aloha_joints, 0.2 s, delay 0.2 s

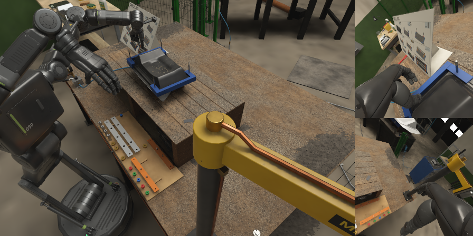R joints 130 3 -80 72 -90 101 -111, 431 71 639, 0 0 -100, 100 0 0, 96, tips 15 -12 123, 21 106 124, 4 106 125, -13 107 122, -28 104 102. L joints 23 114 -39 79 83 -91 108, 192 757 381, 4 -5 -100, 66 -75 7, 33, tips 15 -23 125, 23 -70 125, 7 -70 125, -10 -40 66, -21 -39 59. Torso joints 379. Base. Camera 885 -399 1090, -27 63 -73, 94 33 -5
[0.396, 1.987, -0.674, 1.371, 1.442, -1.594, 1.882, 0.34, 0.015, -0.023, 0.125, 0.023, -0.070, 0.125, 0.007, -0.070, 0.125, -0.010, -0.040, 0.066, -0.021, -0.039, 0.059, 2.266, 0.049, -1.396, 1.254, -1.576, 1.756, -1.933, 1.00, 0.015, -0.012, 0.123, 0.021, 0.106, 0.124, 0.004, 0.106, 0.125, -0.013, 0.107, 0.122, -0.028, 0.104, 0.102, 0.379, 0.000, 0.000, 0.000]

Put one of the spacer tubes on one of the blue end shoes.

[0.537, 2.119, -0.753, 1.607, 1.447, -1.488, 1.709, 0.34, 0.015, -0.022, 0.125, 0.024, -0.070, 0.125, 0.007, -0.070, 0.125, -0.010, -0.040, 0.066, -0.021, -0.040, 0.059, 2.267, 0.047, -1.396, 1.253, -1.577, 1.756, -1.933, 1.00, 0.015, -0.012, 0.123, 0.021, 0.106, 0.124, 0.004, 0.106, 0.125, -0.013, 0.107, 0.122, -0.028, 0.104, 0.102, 0.379, 0.000, 0.000, 0.000]
